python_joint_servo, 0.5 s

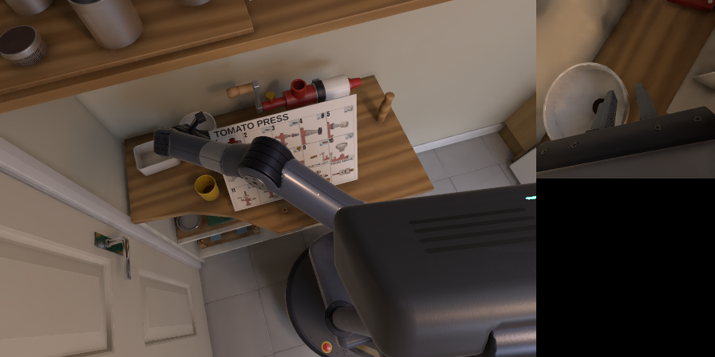R joints -49 69 38 -41 79 -76, 585 385 83, 45 -45 -77, -71 -71 0, 30. Torso joints 570. Base. Camera -20 281 974, 41 -4 -91, -25 -97 -7
arm.servo_j([-0.854, 1.209, 0.657, -0.708, 1.385, -1.325])
arm.gripper.move(0.030)
torso.move(0.570)
base.move(0.000, 0.000, 0.000)

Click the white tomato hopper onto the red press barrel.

arm.servo_j([-0.854, 1.210, 0.655, -0.708, 1.387, -1.326])
arm.gripper.move(0.000)
